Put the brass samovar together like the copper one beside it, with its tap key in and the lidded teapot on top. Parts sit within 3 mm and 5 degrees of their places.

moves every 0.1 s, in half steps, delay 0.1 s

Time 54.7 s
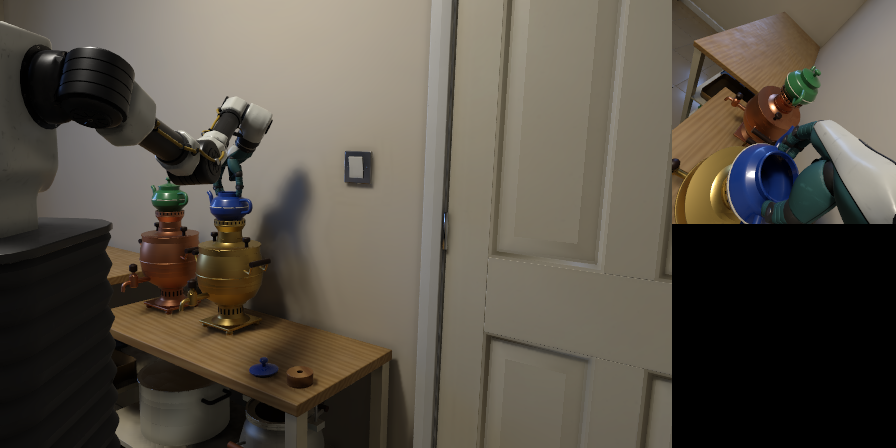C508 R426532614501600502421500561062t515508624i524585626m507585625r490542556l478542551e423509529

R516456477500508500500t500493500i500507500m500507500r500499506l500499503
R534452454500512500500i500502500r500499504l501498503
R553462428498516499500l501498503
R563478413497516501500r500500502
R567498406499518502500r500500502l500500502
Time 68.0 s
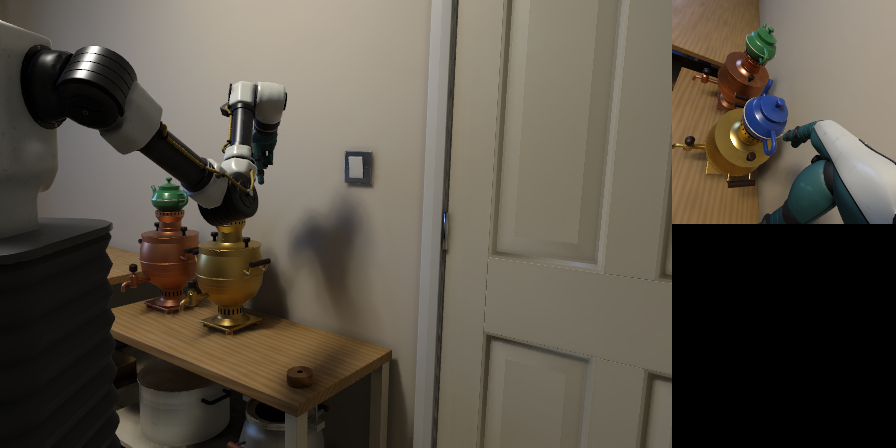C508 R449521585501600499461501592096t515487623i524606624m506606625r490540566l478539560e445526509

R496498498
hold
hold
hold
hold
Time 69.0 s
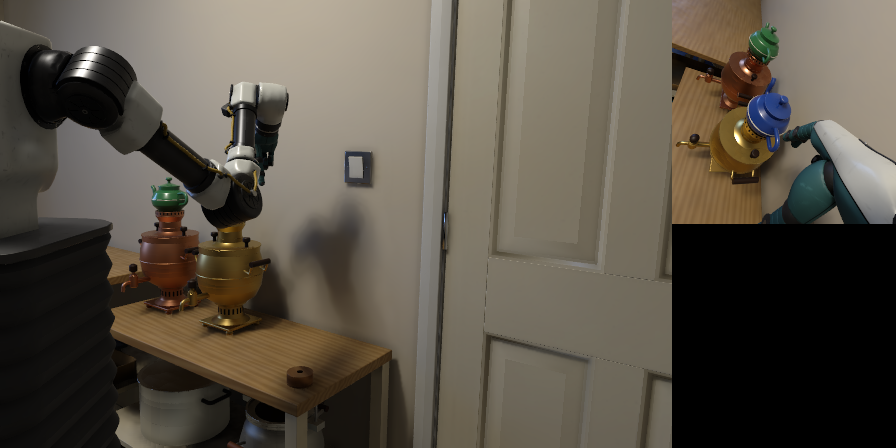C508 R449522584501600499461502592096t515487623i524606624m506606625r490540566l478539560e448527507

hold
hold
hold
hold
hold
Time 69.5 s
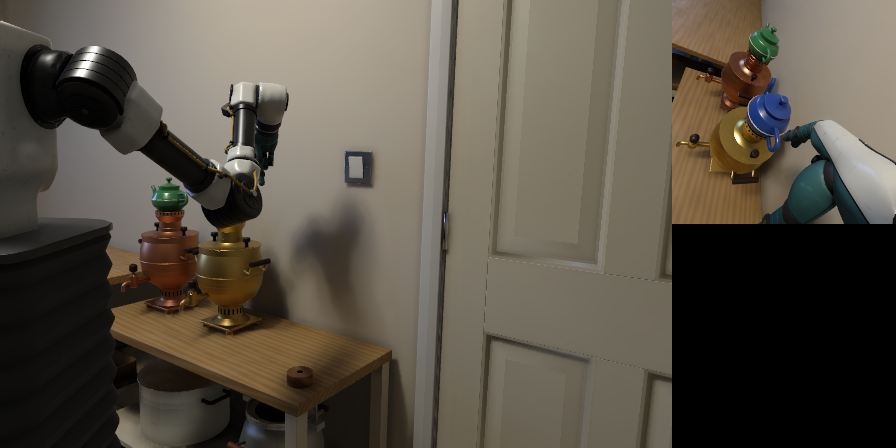C508 R449522584501600499461502592096t515487623i524606624m506606625r490540566l478539560e448527507

hold
hold
hold
hold
hold
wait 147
done
